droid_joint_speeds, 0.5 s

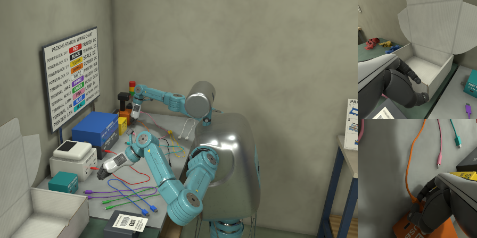R joints 108 41 -85 21 -79 83 54, 671 -533 22, 38 -41 -83, -7 88 -47, 0, tips 20 37 105, 19 57 108, 7 45 63. L joints 150 92 -96 135 71 -95 109, 476 400 214, 50 -28 -82, -50 -86 -1, 14, tips 15 -26 124, 15 -68 126, 7 -43 74. Torso joints 145. Base. Camera -8 1522 974, 17 -90 -40, -98 -20 4

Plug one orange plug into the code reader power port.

[0.00, -0.01, 0.10, -0.02, -0.09, 0.03, -0.03, 1.00, 0.000, 0.003, -0.004, 0.000, 0.000, 0.000, 0.000, 0.001, -0.003, 0.01, 0.00, 0.01, 0.00, 0.01, -0.01, 0.00, 0.85, 0.000, 0.000, 0.000, 0.000, 0.000, 0.000, 0.000, 0.000, 0.000, -0.003, -0.001, 0.000, -0.001]
